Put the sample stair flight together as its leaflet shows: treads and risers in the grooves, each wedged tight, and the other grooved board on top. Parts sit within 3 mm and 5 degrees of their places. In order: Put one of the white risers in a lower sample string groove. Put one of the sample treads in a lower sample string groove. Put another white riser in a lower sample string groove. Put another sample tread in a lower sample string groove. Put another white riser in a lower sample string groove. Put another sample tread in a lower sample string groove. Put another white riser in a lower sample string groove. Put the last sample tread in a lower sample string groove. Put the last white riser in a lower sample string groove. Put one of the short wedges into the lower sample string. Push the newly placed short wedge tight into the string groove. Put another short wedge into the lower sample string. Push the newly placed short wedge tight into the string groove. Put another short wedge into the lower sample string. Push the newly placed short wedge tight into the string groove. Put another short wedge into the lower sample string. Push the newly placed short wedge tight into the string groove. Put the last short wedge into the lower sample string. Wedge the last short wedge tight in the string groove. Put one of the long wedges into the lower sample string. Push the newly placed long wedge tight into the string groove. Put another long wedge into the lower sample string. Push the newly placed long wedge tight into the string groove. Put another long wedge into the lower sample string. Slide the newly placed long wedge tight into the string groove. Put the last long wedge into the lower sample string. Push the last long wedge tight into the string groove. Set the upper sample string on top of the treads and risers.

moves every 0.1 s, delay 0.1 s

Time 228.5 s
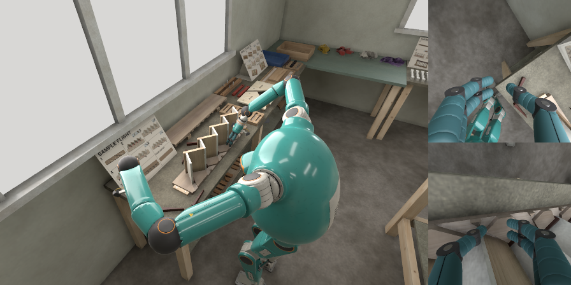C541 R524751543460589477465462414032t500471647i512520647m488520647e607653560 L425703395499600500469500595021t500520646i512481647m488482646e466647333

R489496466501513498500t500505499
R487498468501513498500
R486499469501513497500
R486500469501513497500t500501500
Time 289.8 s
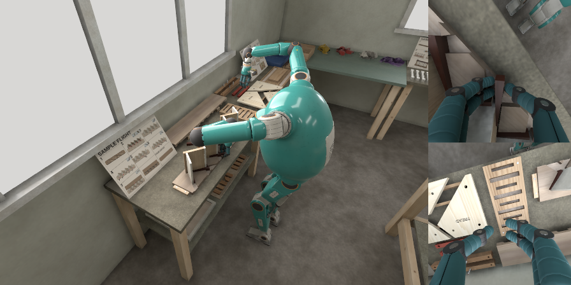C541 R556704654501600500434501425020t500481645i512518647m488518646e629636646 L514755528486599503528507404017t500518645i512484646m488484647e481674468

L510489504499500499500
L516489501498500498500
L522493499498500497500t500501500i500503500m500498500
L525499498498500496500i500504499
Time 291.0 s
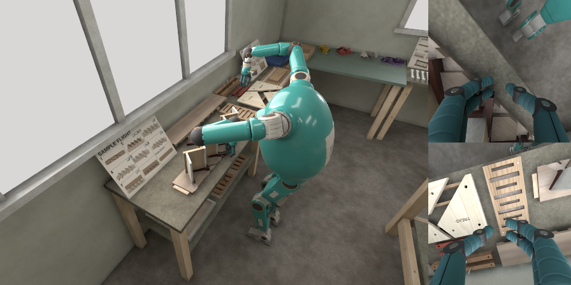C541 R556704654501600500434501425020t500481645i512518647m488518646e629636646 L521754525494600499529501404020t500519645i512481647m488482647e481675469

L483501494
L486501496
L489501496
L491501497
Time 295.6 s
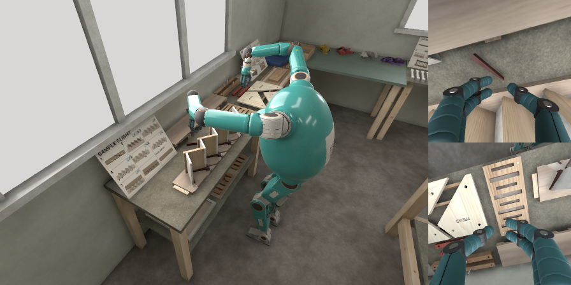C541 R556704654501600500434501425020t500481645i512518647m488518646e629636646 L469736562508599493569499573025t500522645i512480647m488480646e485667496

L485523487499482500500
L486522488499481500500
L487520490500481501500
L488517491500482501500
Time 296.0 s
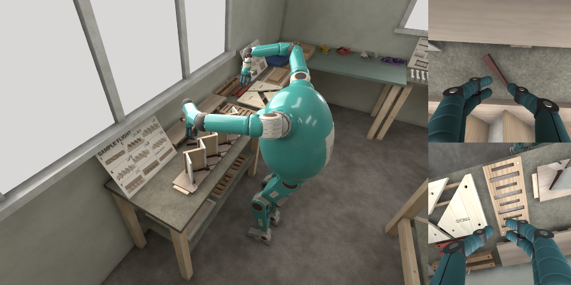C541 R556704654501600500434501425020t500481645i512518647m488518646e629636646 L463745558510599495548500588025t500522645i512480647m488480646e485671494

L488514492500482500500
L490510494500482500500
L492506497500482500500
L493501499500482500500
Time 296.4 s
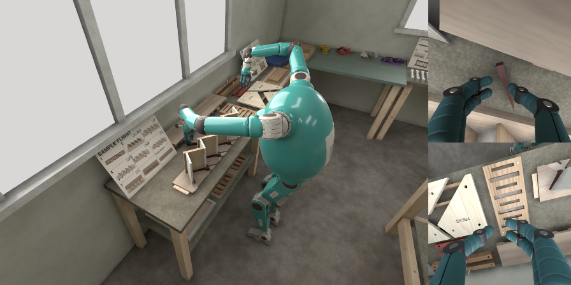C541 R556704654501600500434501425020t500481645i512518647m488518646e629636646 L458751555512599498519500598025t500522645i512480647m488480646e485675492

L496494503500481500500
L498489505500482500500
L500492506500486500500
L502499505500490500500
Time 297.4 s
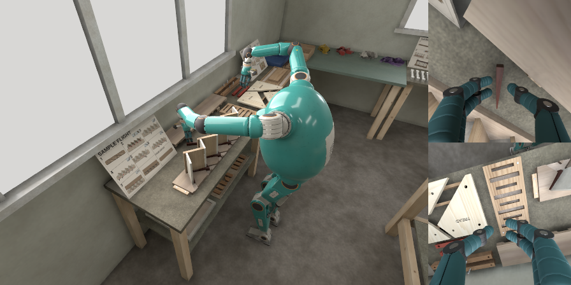C541 R556704654501600500434501425020t500481645i512518647m488518646e629636646 L457748557512599502488500599025t500522645i512480647m488480646e485674493

hold
L501506500
L502513499
L503515499
L502513500
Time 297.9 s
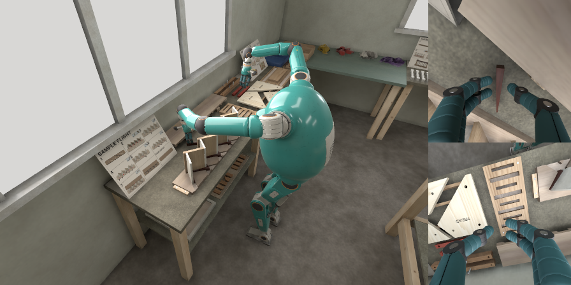C541 R556704654501600500434501425020t500481645i512518647m488518646e629636646 L458753557512599502488500599025t500522645i512480647m488480646e486676493

L501512500
L501512500
hold
L500502500
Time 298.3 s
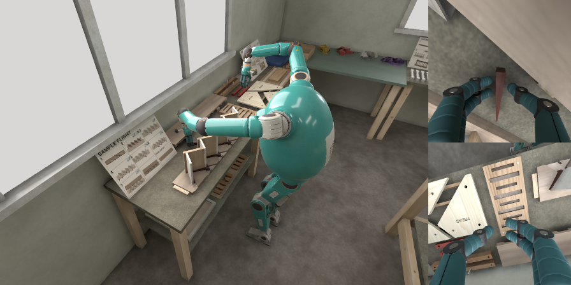C541 R556704654501600500434501425020t500481645i512518647m488518646e629636646 L458757557512599502488500599025t500522645i512480647m488480646e487679494

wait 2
Lt500496500i500504500m500504500
Li500505500m500505500
Lt500495500i500505500
Lt500495500i500505500m500505500
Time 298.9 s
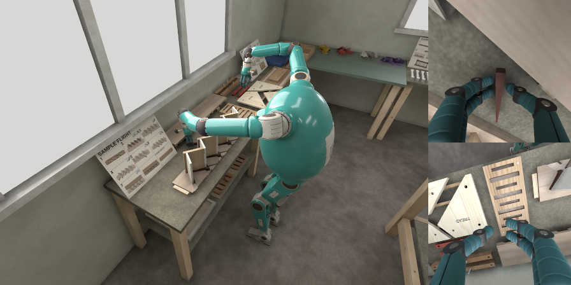C541 R556704654501600500434501425020t500481645i512518647m488518646e629636646 L458757557512599502488500599019t500519645i512483647m488483646e487679494

Lt500496500i500505500m500505500
Lt500496500i500505500m500505500
Lt500496500i500505500m500505500
Lt500501500i500501500m500502500
Lt500491496i500507497m500507497
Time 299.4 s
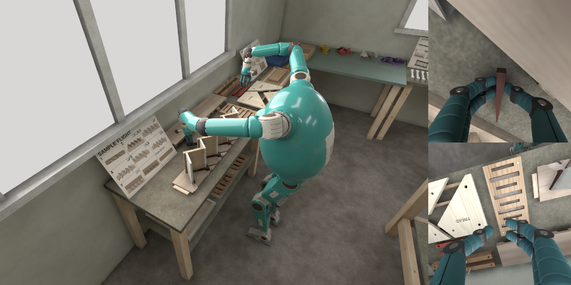C541 R556704654501600500434501425020t500481645i512518647m488518646e629636646 L458757557512599502488500599010t500514646i512488647m488488647e487679494

Lt500482491i500514493m500513494
Lt500475487i500519491m500518491
hold
Li500519491m500518491
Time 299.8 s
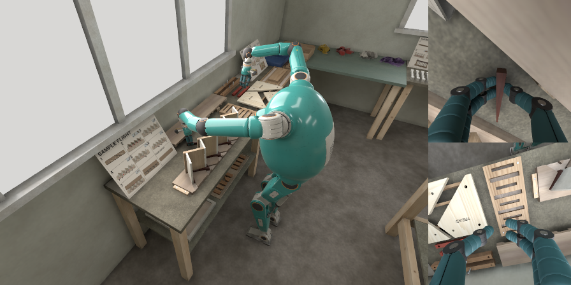C541 R556704654501600500434501425020t500481645i512518647m488518646e629636646 L458757557512599502488500599006t500513645i512489646m488489646e487679494

hold
hold
L500493500
L500488501
L503495503500504500500
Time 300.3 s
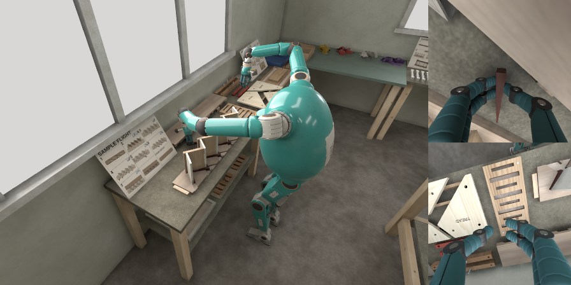C541 R556704654501600500434501425020t500481645i512518647m488518646e629636646 L458754558512599502488499599006t500512645i512489646m488490646e486677493

L508504506499508500500
L511495508499512500500
L512480510500514500500
L512472509500514500500
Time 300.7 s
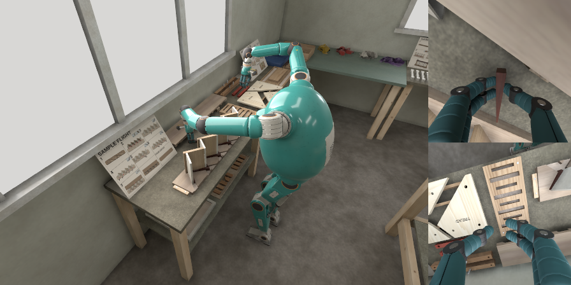C541 R556704654501600500434501425020t500481645i512518647m488518646e629636646 L462751561512599499505500600006t500512645i512489646m488490646e486675496

L511471508499513500500
L510470508500513500500
L510470508500513499500
L510470508499512499500e500480506
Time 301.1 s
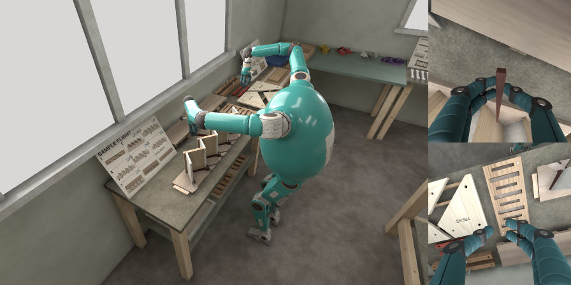C541 R556704654501600500434501425020t500481645i512518647m488518646e629636646 L467739564511599497523500597006t500512645i512489646m488490646e486670496

L511470508499512500500e501480507
L511471507500512500500
L512471507500512499500
L514473507499513499500
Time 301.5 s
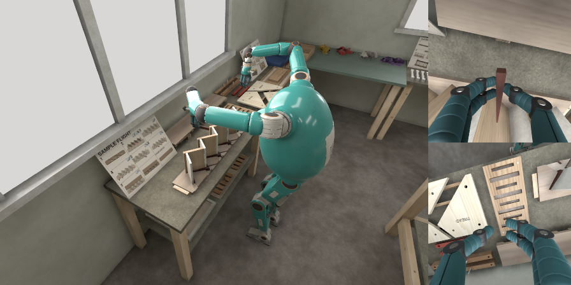C541 R556704654501600500434501425020t500481645i512518647m488518646e629636646 L472726567510599494541501591006t500512645i512489646m488490646e486662499

L516473508499514500500
L519475507500515500500
L522477506500516500500
L524480506499516500500
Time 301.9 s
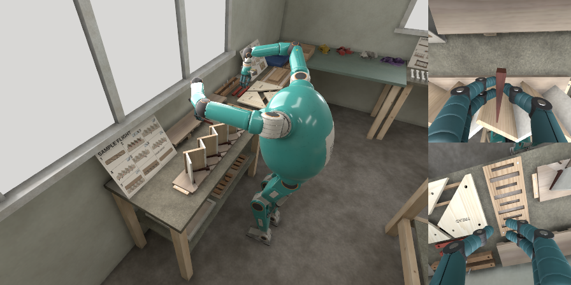C541 R556704654501600500434501425020t500481645i512518647m488518646e629636646 L480715570509599492560502580006t500512645i512489646m488490646e487656501

L527483506499517500500
L529486506500517500500
L530489504500517500500
L530492503500517500500
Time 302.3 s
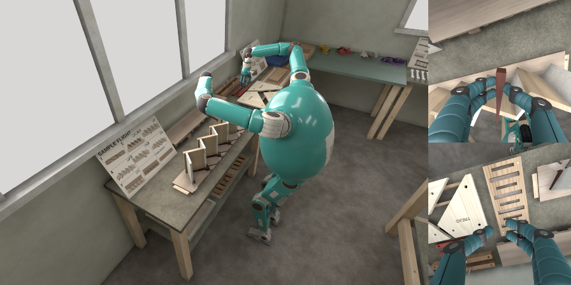C541 R556704654501600500434501425020t500481645i512518647m488518646e629636646 L494707572505599489581503559006t500512645i512489646m488490646e489650504

L531495503500517500500
L532498503499517500500
L530499502499515500500
L518500501500509499500
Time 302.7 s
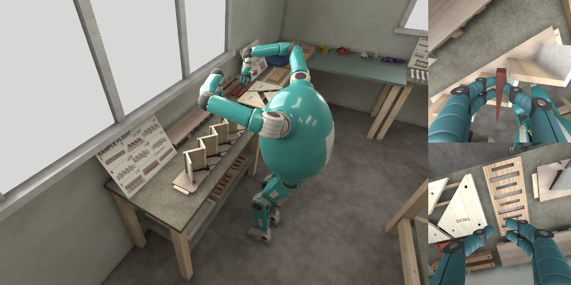C541 R556704654501600500434501425020t500481645i512518647m488518646e629636646 L507706573501599487593504537006t500512645i512489646m488490646e491649508

L506500500
hold
hold
L513502501500506500500
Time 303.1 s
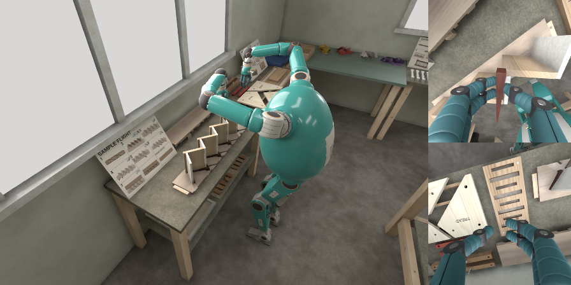C541 R556704654501600500434501425020t500481645i512518647m488518646e629636646 L509706573502599488594503534006t500512645i512489646m488490646e491649508

L527504501500513501500
L533505501500515501500
L533507500500515500500
L532508500500515500500
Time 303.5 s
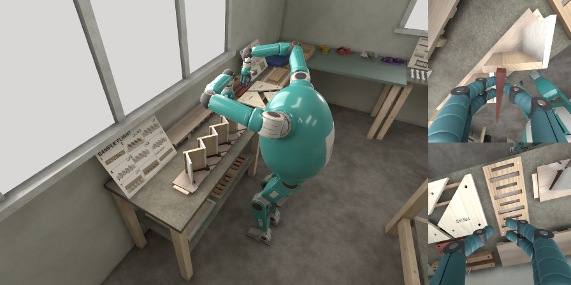C541 R556704654501600500434501425020t500481645i512518647m488518646e629636646 L522708573498599488599504514006t500512645i512489646m488490646e493650512

L531509500500514500500
L531509500500514500500
L531510500500515500500
L531511501500516500500
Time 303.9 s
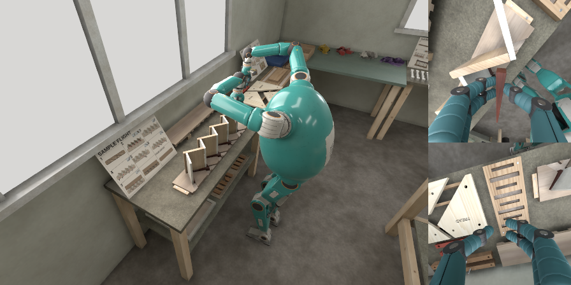C541 R556704654501600500434501425020t500481645i512518647m488518646e629636646 L536712573494599489600505491006t500512645i512489646m488490646e497652518

L530512501501517500500
L530512502501517500500
L528513502500517500500
L526515502500518500500
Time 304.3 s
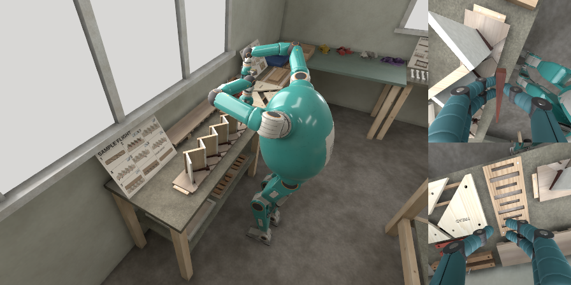C541 R556704654501600500434501425020t500481645i512518647m488518646e629636646 L547717574492599491595505469006t500512645i512489646m488490646e502654523

L524515503501518500500
L522515504501518500500
L518516504501518501500
L514517505500518500500
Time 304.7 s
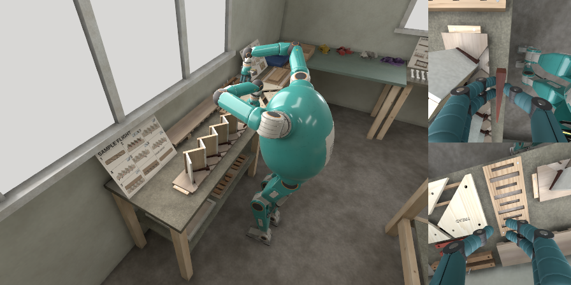C541 R556704654501600500434501425020t500481645i512518647m488518646e629636646 L557724575489599494582506444006t500512645i512489646m488490646e508657529

L511518506500518500500
L507519507501518500500
L504519507501518500500
L499520508501519501500
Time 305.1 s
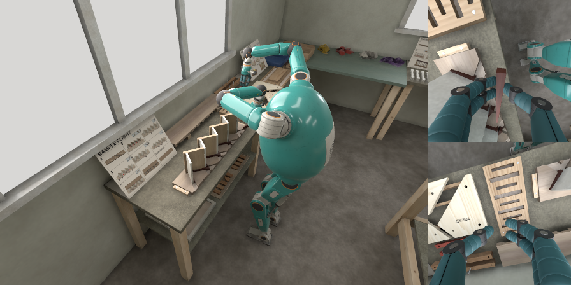C541 R556704654501600500434501425020t500481645i512518647m488518646e629636646 L562734579487599499561507421006t500512645i512489646m488490646e513662533

L495521509501518501500
L491521509501517500500
L487522509500516500500
L485519507500512500500
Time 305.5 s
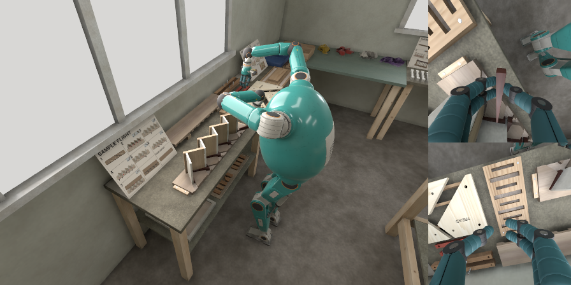C541 R556704654501600500434501425020t500481645i512518647m488518646e629636646 L558743583487599503537508408006t500512645i512489646m488490646e513666532

L485516504501507500500
L490509502501503500500
L497503501500501500500
L500500500
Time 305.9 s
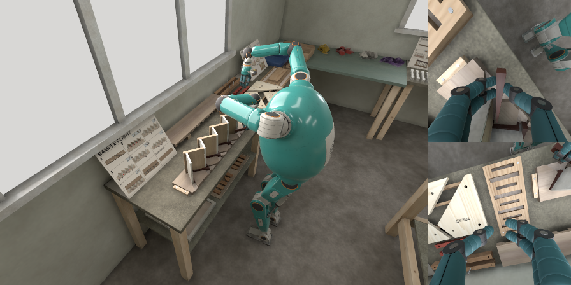C541 R556704654501600500434501425020t500481645i512518647m488518646e629636646 L554747584487599505531509405006t500512645i512489646m488490646e511668531

hold
hold
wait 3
L492504503
L485508506499500500500
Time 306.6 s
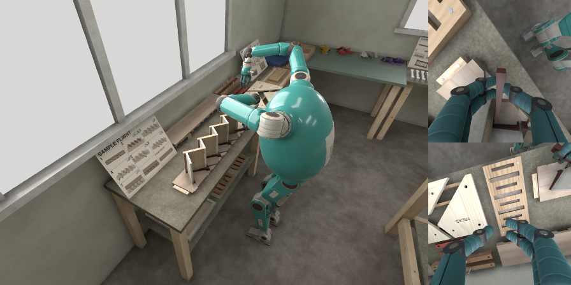C541 R556704654501600500434501425020t500481645i512518647m488518646e629636646 L554748584487599505531509405006t500512645i512489646m488490646e511668530

L487511505
L493511502
L497512501
L500511500
